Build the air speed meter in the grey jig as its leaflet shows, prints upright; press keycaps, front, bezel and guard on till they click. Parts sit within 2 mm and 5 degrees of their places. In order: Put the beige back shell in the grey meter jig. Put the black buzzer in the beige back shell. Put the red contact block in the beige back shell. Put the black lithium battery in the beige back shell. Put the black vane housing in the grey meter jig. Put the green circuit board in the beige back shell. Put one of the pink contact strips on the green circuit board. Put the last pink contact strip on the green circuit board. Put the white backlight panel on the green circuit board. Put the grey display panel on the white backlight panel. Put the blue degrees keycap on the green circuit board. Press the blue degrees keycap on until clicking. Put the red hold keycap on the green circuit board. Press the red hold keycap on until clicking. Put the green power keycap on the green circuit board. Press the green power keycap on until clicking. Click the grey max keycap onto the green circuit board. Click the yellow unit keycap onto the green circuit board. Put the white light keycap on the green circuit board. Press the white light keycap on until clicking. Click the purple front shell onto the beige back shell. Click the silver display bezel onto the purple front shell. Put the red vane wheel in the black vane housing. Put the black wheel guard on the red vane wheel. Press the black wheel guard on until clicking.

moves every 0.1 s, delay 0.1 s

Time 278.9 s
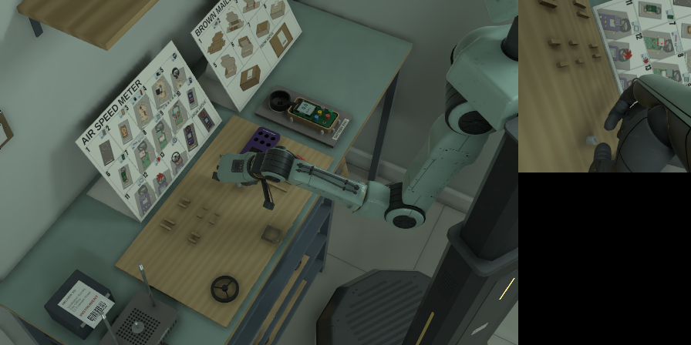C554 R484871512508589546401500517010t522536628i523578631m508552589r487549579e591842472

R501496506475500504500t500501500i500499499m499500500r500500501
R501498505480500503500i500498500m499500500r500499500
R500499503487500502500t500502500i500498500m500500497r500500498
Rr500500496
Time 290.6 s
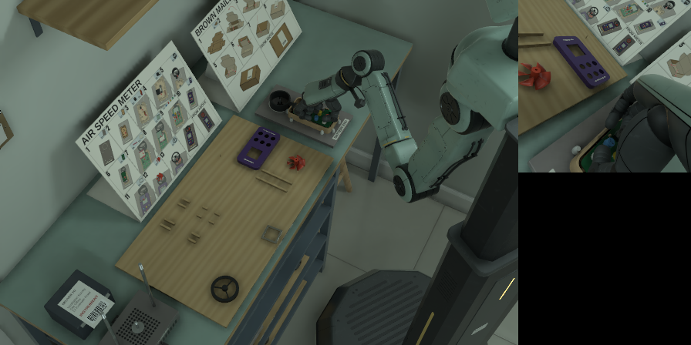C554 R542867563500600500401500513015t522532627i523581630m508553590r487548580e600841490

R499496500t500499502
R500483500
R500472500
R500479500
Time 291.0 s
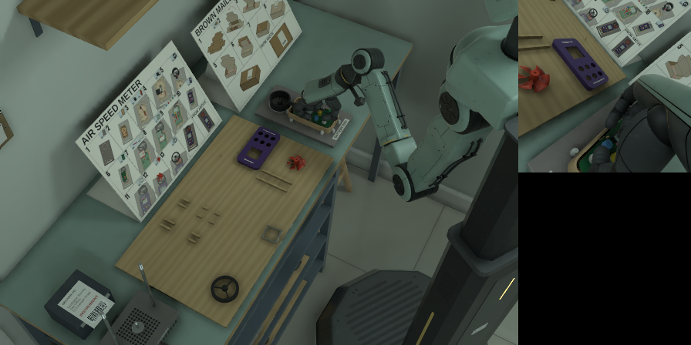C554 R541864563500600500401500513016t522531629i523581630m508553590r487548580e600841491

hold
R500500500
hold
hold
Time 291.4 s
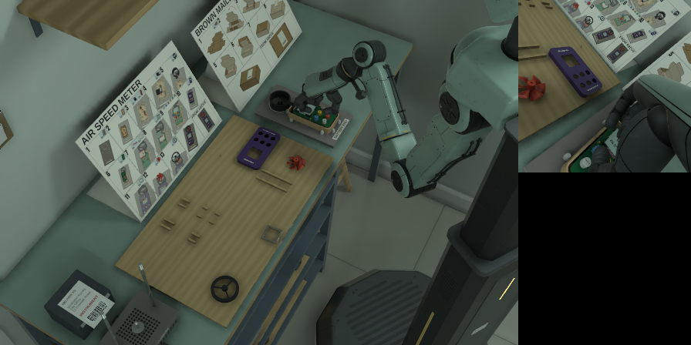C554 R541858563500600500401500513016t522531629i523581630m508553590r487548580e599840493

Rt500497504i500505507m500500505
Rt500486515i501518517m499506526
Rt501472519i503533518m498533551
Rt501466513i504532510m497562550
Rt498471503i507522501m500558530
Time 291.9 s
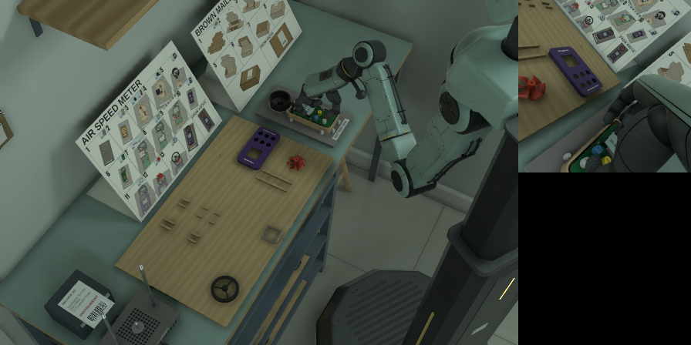C554 R541858563500600500401500513047t523516645i524603648m506561621r487548580e599840493

Rt496484498i505510498m503540507
Ri503503499m503517500
hold
Rt500501501i501501500m501501500
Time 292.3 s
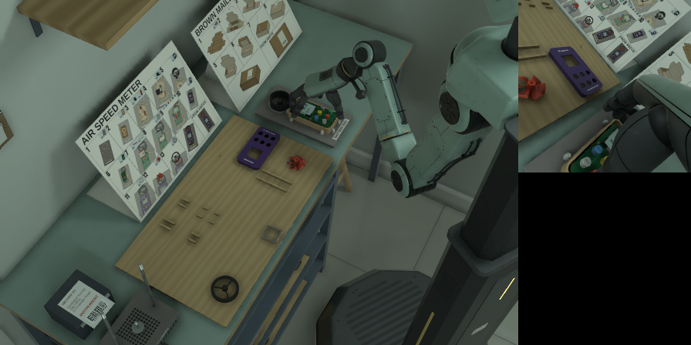C554 R541858563500600500401500513115t520488647i530622650m507624650r487548580e599840493

R495499497500501500500t500509502i501498500m500496500
R487499494500503500500t500510502i500494500m500492500
R476499489500506500500i500491500m500490500
R466499484500509500500t500503500i500495500m500490500
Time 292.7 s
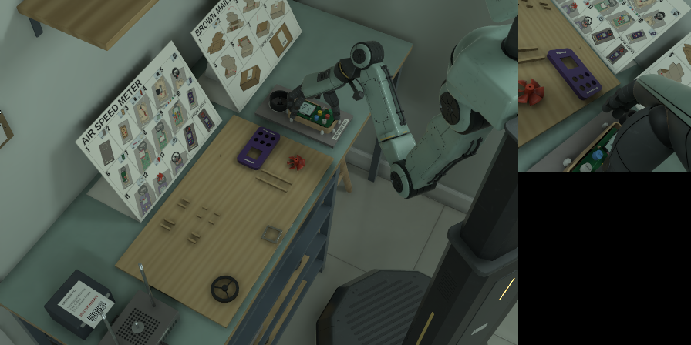C554 R539858562500600500401500515106t520495649i531619651m508621650r487548580e599841492

R459500479500511500500t500502500i500497500m500496500
R454500477501512500500t500502500i500497500m500497500
R451500476501512501500t500503500
R450500476500512501500
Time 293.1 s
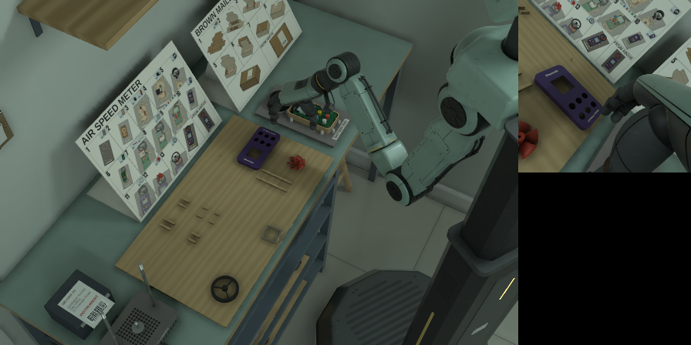C554 R521858554501600500405501531094t520499649i531612650m508612650r487548580e595841488

R455504478500511501500t500499500i500501500
R463510482501510501500t500508500i500496500m500494499r500500498
R476514488501507501500t500499500i500500499m500499500r500501500
R488515494500503501500t500502500i500499500m500499500
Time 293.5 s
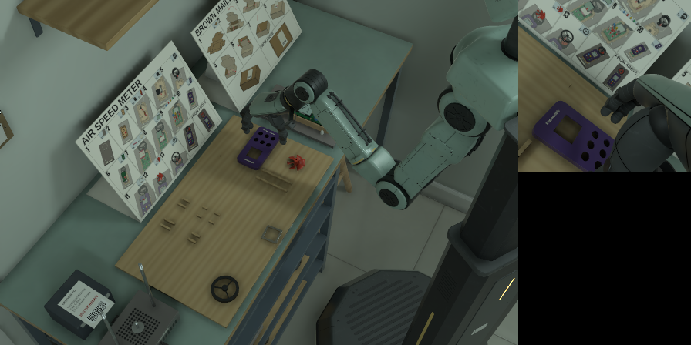C554 R503860545501600500411501545092t520500649i531611650m508611650r487548580e589841485

R496512498t500497499i500502500m500503500r500500501
hold
hold
hold
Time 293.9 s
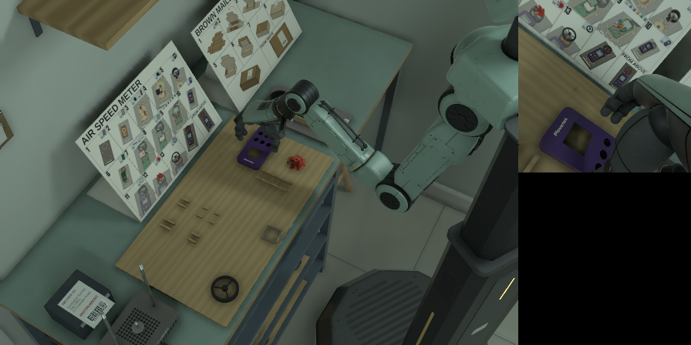C554 R498865543501600500413500549089t520502649i531610650m508610650r487549580e589841483

R500501500
R500503500
R500506500
R501510500
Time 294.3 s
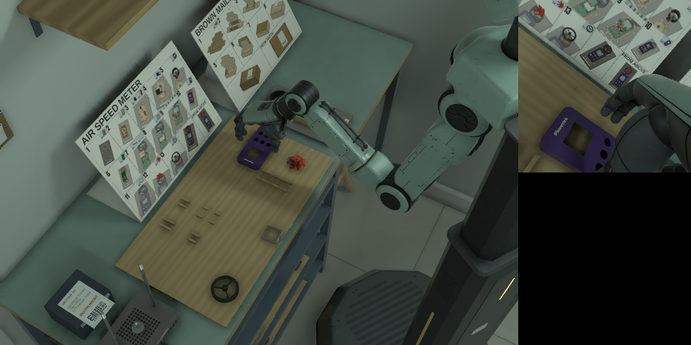C554 R498866543500600500413500549090t520501648i531610650m508611650r487548580e589841483

R501513500
R500511500
R500508500
hold
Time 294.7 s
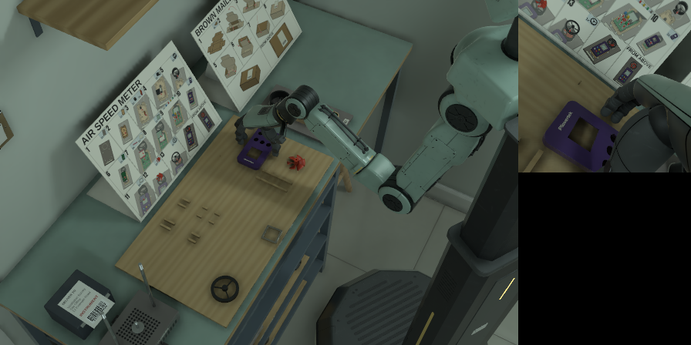C554 R498870543500600500413500549090t520501648i531610650m508611650r487548580e591841482

hold
R500500500
hold
Rt500503500i500499500m500498500
Rt500507500i500496500m500495500
Rt500509500i500492500m500491500
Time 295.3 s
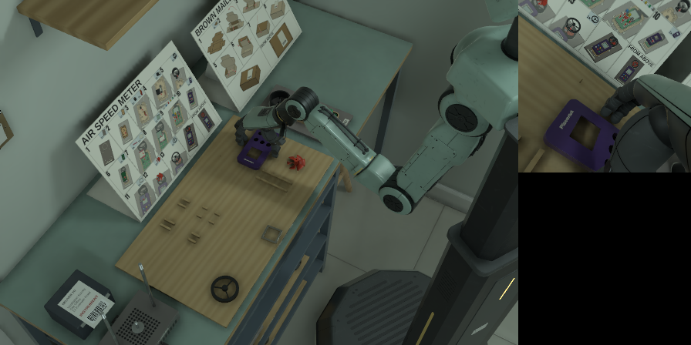C554 R498871543500600500413500549088t520503648i531610650m508610650r487548580e591842482

Rt500511500i500490500m500490500
Rt500511500i500490500m500489500
Rt500504500i500490500m500499500
Rt500505500i500499500m500499500r500500499
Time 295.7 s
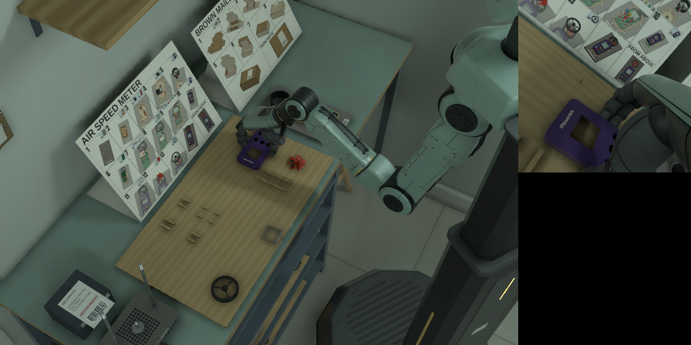C554 R498871543500600500413500549070t520511649i531600650m508600650r487548580e591842482

Rt500512500i500498500m500497499r500500496
R500499500t501518499i499496500m500493499
R500494500t501516499i499494500r500500496
R501487501500501500500t501516499i499492500m500491499r500500497
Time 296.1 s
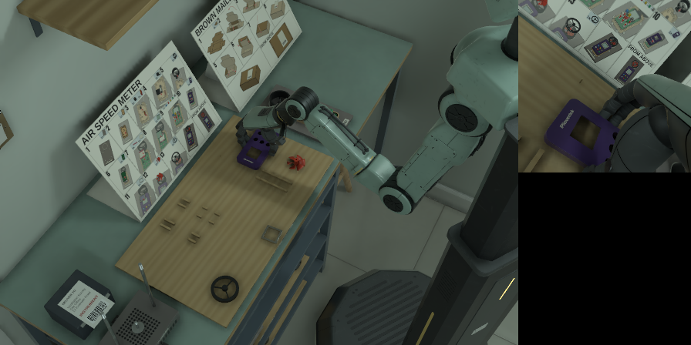C554 R498871543500600500413500549069t519512649i531601650m508601650r487549576e591842482

R504478504500505500500t501515499r500500497
R510472507500511500500i500492499r500501497
R520475514500522500500
R528483521500531500500r500501497
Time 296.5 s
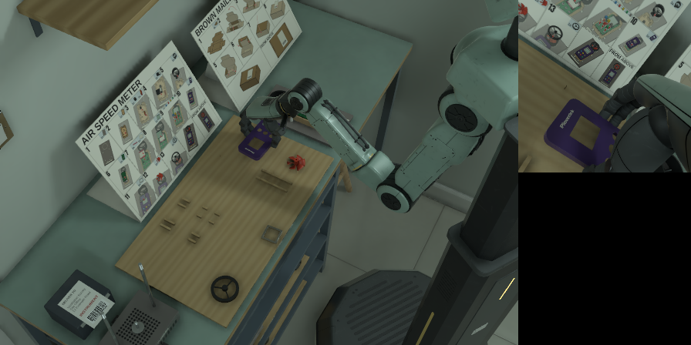C554 R502861545500600500420500560069t520513649i531600650m508601650r487549572e590841483

R531491524500534499500
R532497524500535499500r500501497
R532500523500535499500
R532500523500536499500
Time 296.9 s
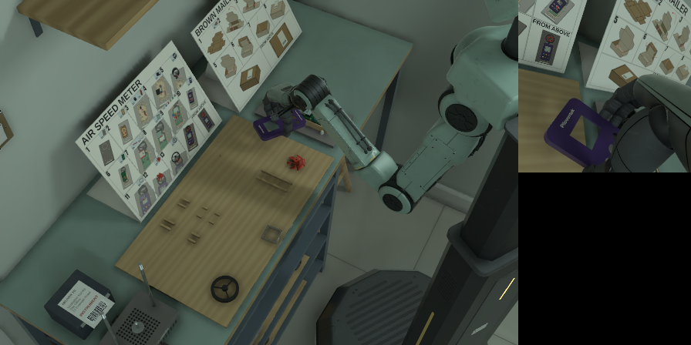C554 R515857556499600499461500592069t520512649i531600650m508601650r487550569e591841482

R532500524500536499500r500501499
R532500524501535499500
R532500524501534498500
R530501522500533498500
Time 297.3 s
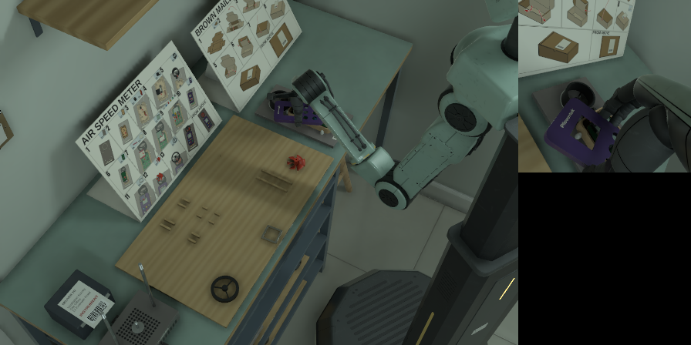C554 R530857566499600500514500599069t520512649i531600650m508601650r487551567e589841485

R524504518500527499500
R518508514500520499500
R510510507500511499500
R503509502
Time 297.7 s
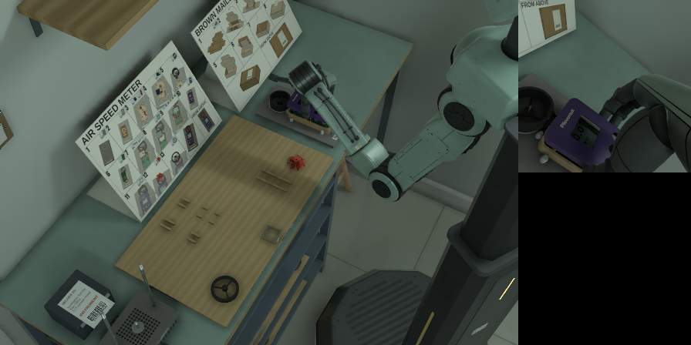C554 R539859573499600499547501588069t520512649i531600650m508601650r487552567e585839490

R500506500
hold
hold
hold
R500503500499500499500
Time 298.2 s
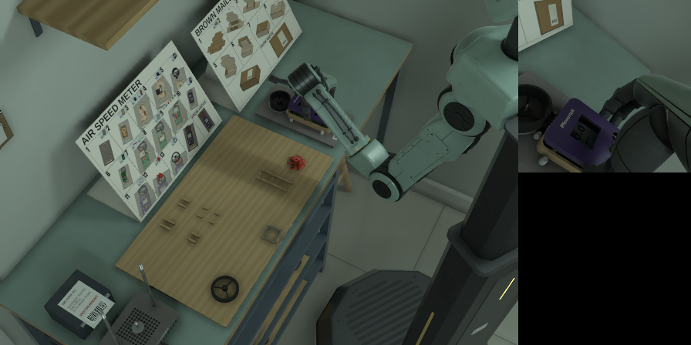C554 R540862573500600500550500587069t520512649i531600650m508601650r487552567e586839490

R500505499498500498500
R500504500
R500502500
hold
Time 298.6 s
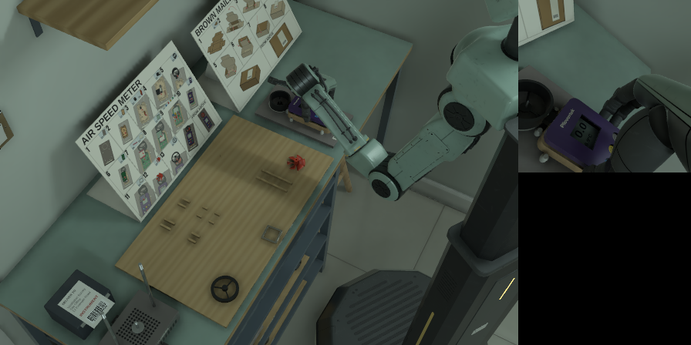C554 R540864573502600498550501587069t520512649i531600650m508601650r487552567e585839491

R500501500
hold
hold
R500500500
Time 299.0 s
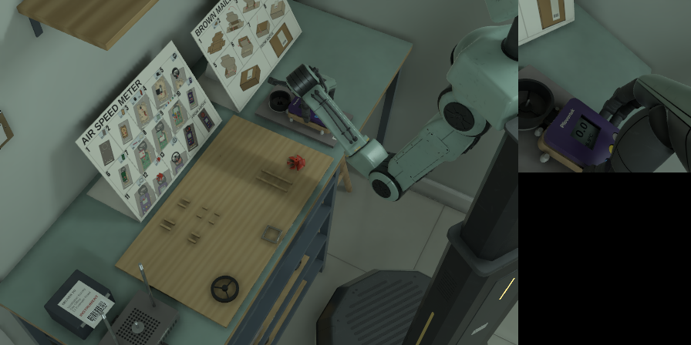C554 R540864573501600498550501587069t520512649i531600650m508601650r487552567e585839491

R499501499t502516499
hold
R501500500
R501500501
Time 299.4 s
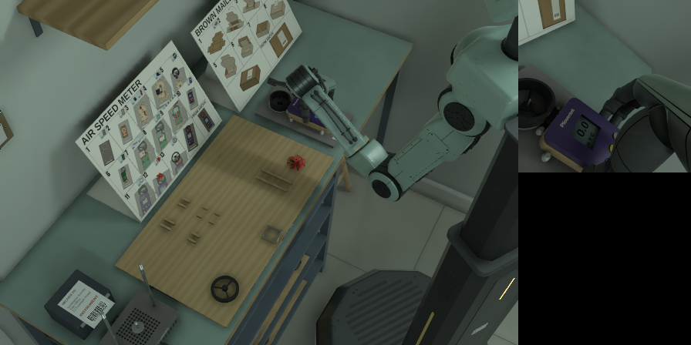C554 R539864573501600498550501587069t521512649i531601650m508600650r487552567e585839490

hold
hold
R500502500500499500500
R500505500t501526496i499487499m499487497r500500501
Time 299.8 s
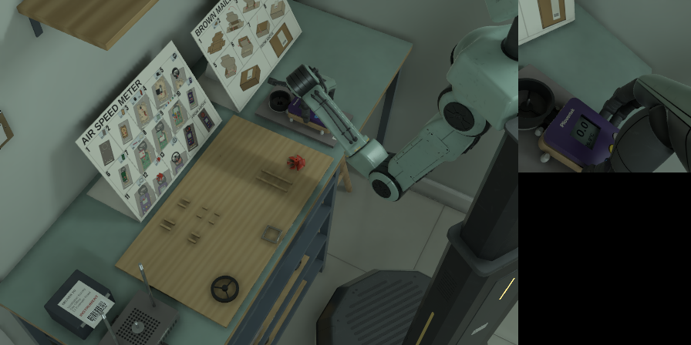C554 R540865573501600498550501587069t521512649i531600650m508600650r487552567e585839490

R501507500499499500500t502538492i498481498m499481496
R501510499t502540492
R501514499t502541491i498480498m500480496r500500499
R501517499i499480498
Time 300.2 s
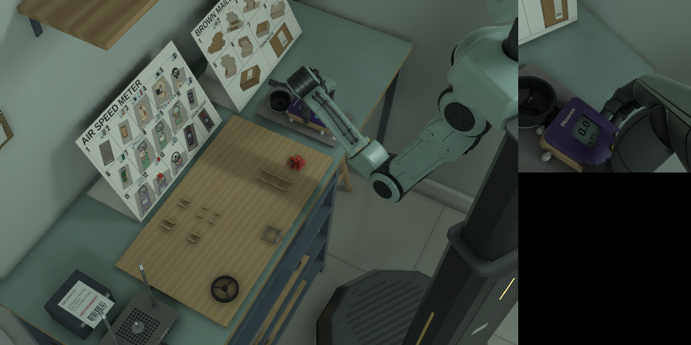C554 R540866573501600498549501587067t521513649i530600650m508600649r487552568e586839490

R501517500499500499500
R501515500
R500510499
R501505499
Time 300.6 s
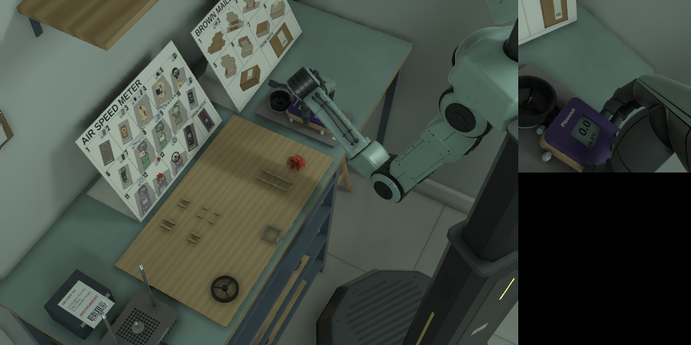C554 R540866573501600499549501587067t520513648i530599649m508599649r487551567e586839490

R501502500
R500499500
R500499499
hold
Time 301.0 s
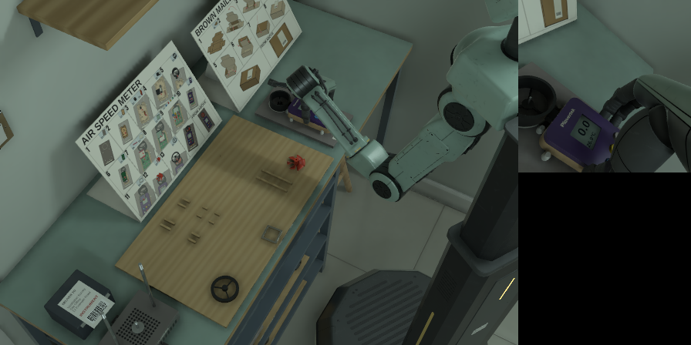C554 R540866573502600498549501587068t520513648i531599650m508599649r487551567e586839490

R501499500
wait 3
R500500500t501521498i499490500m499490499
Rt500501500i500500501m500499500
Rt500499500i500501500m500501500
hold
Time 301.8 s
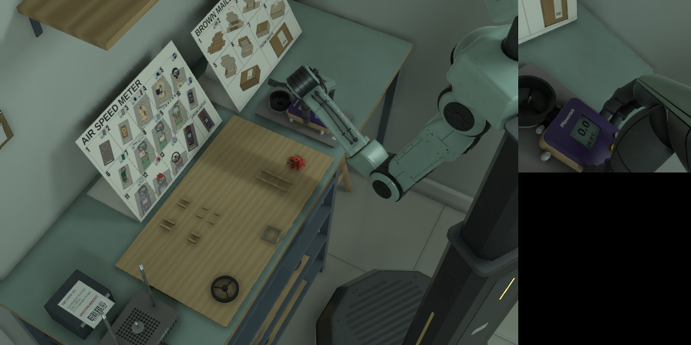C554 R540865573502600498549501587069t521512649i531600650m508600650r487551567e586839490

Rt500501500i500501500m500501500
Rt500500499i500501500
Rt500496500i500505500m500505500r500500501
Rt499492500i500507500m500509500r500498506
Ri500506500r500497508
Rt499497500i500502500m500503500r500497508
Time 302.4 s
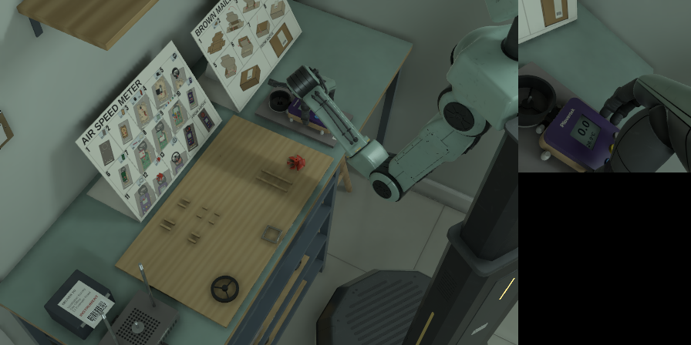C554 R540866573502600497549501587084t520504648i531608650m508608650r487550571e586839490

Rt500501500m500499500r500499506
Ri500499500m500498500r500500504
R500497500
R500493500
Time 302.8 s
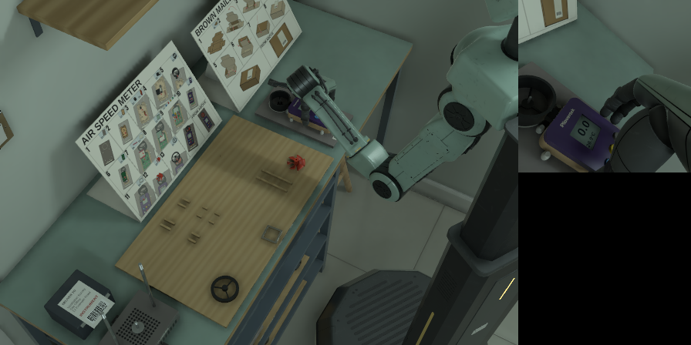C554 R540866573502600497549501587086t520504648i531608650m508609650r487548578e586839490

R500489500
R500485500
R500486500
R500493500
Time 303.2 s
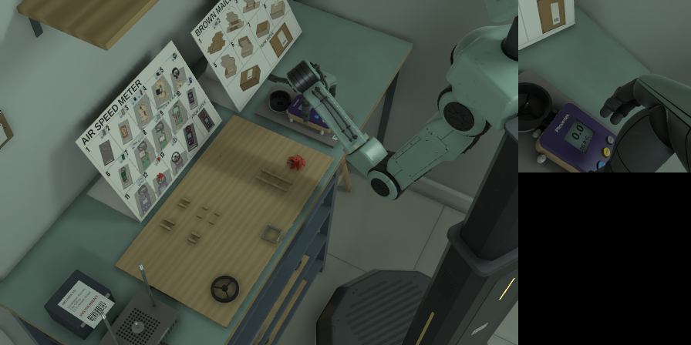C554 R540861573502600497549501587085t520504648i531608650m508608650r487548579e585838491

hold
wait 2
Rt500499501i499503501m499493499
Rt500493501i495508501m498474489
Rt500487500i493513499m498451464
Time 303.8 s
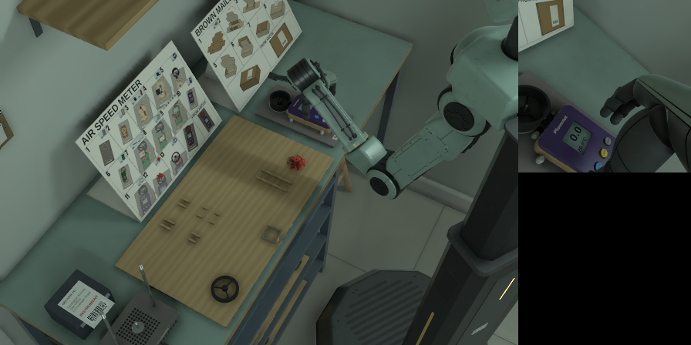C554 R540859573502600497549501587085t520504649i531609650m508606650r487548579e584838492

Rt500486499i492512498m500456448
Rt500491498i494508498m501477456
Ri497503499m501494482
Ri498500500m501499493
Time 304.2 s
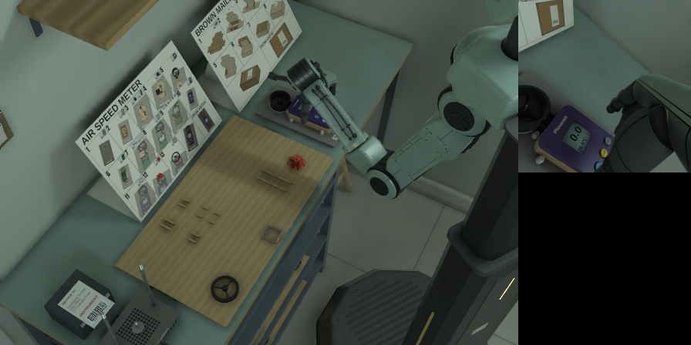C554 R540859573502600497549501587080t520490648i523624649m507555603r487548579e584838492

Rt500499500i499500500
Rt500502501
R498499494500498500500t500509501i500497501m500500499
R495497486500494500500t500513501i500493501
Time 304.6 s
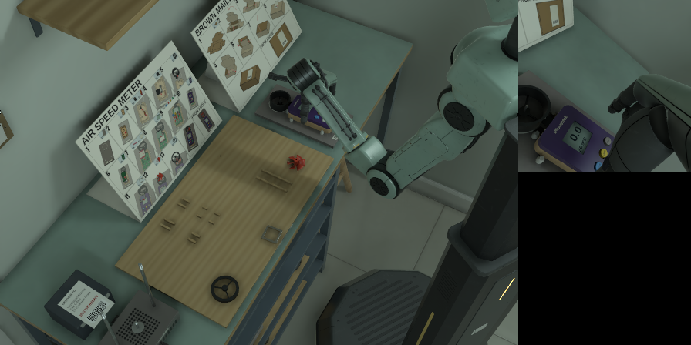C554 R540859573502600497549501587083t520487648i520625648m508553590r487548579e584838492

R492497474500488500500t500510500i500490501
R489498462500483500500t500508500i500490500
R486500453500480501500t500509500i500491500
R483500448500477501500t500510500i500491500
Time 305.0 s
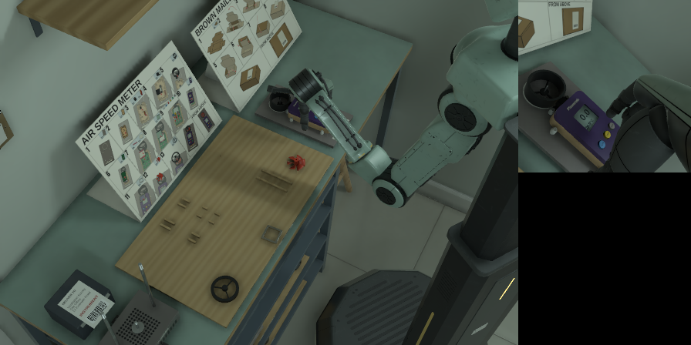C554 R536858562502600498533501594063t520501649i520613650m508553590r487548579e588841485

R483500445500475500500t500510495i499490498
R483500444500475501500t501510488i500490493
R483501444499476501500t501509484i500490487
R482501444499475501500t501505489i502491484
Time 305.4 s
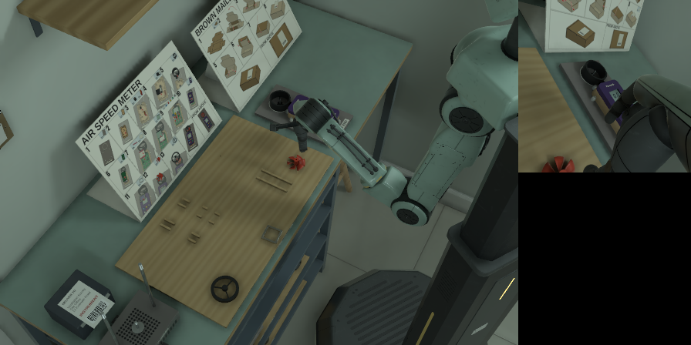C554 R530858541503600500501500600044t520513646i519601648m508553590r487548579e599843473

R482501444498475501500t501504492i501496492
R482501444498475501500t501503495
R482500444499475501500i500499497
R482500444499475501500t501500499i501498497
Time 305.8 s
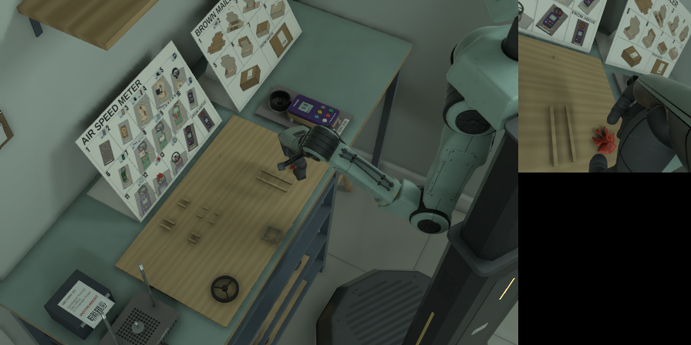C554 R521858513502600501459500591031t522522630i521592634m508553590r487548579e608844468

R482501443498475500500
R482501444498475500500t499500500
R483505446498476501500t499500500
R484512449498477501500
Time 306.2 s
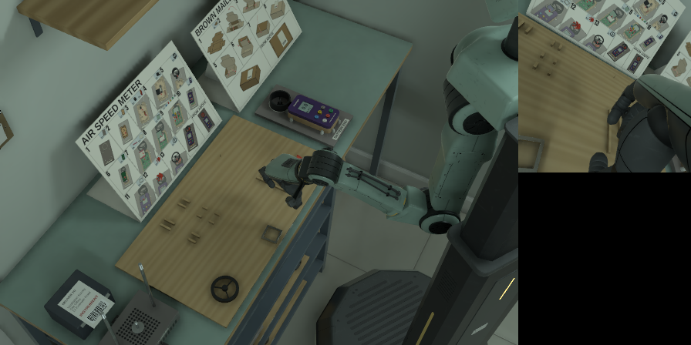C554 R513858488501600502428500570029t522523629i522590631m508553590r487548579e611844468

R488520461498482501500
R493526477498490500500
R496524490498496500500
R498517497
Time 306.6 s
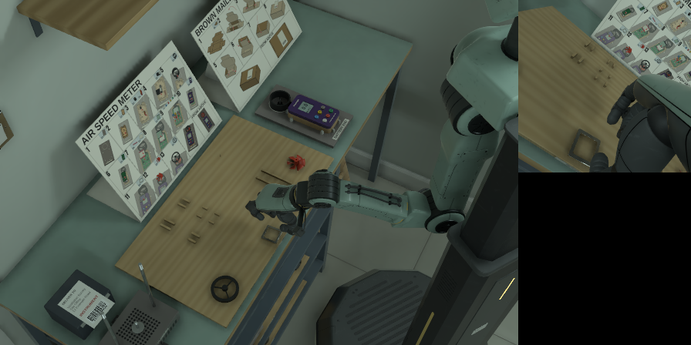C554 R508865472501600502413500549029t522523629i522590631m508553590r487548579e614844469

R500510500499500501500
hold
hold
R500500501
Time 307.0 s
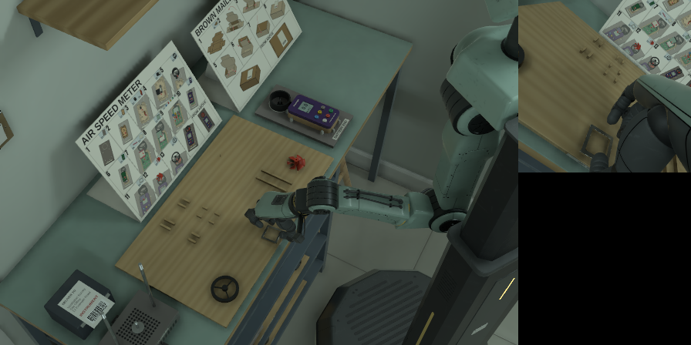C554 R507871470500600500412500548029t522523629i522590631m508553590r487548579e616844469

R500503501
R500506500
R500507500
R500508500
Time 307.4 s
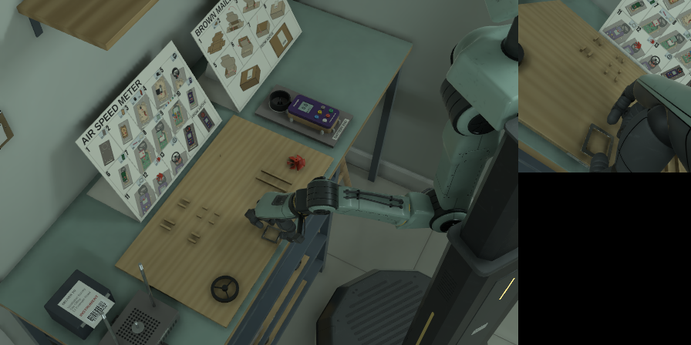C554 R507872470500600500412500548029t522523629i522590631m508553590r487548579e617844469

R500508500
R500506500
R500503500
hold
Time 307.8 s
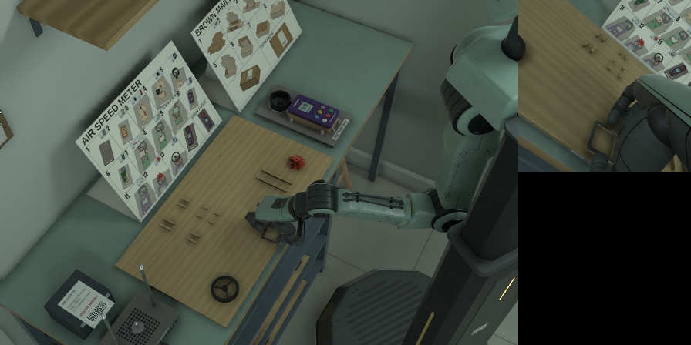C554 R507876470500600500412500548029t522523629i522590631m508553590r487548579e618844469

hold
R500500500t500501500i500499500
Rt500505500i500495500
Rt501508500i501492500
Rt500510500i501490500
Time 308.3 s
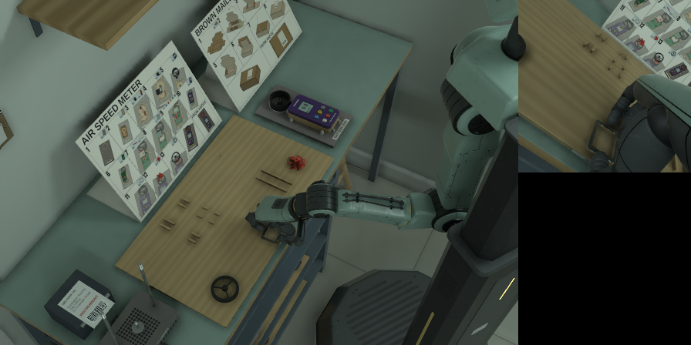C554 R507876470500600500412500548027t522525629i522588631m508553590r487548579e618844469

Rt500505500i500499499
Rt501503498i501495497m500500498r500500499
Rt501506497i502491496m500499496r500500497
Rt501509496i502488495r500500496
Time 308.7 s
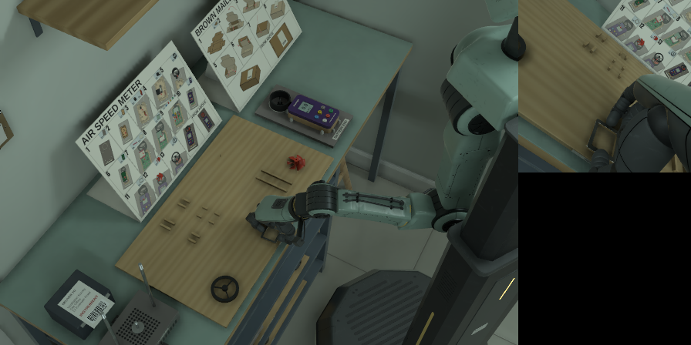C554 R507876470500600500412500548022t522528630i522586631m508553589r487548579e618844469

R500499500m500500496
R500494500t501512496i502488496m500500496r500500497
R500487501m500500496r500500497
R501478506m500500496r500500497
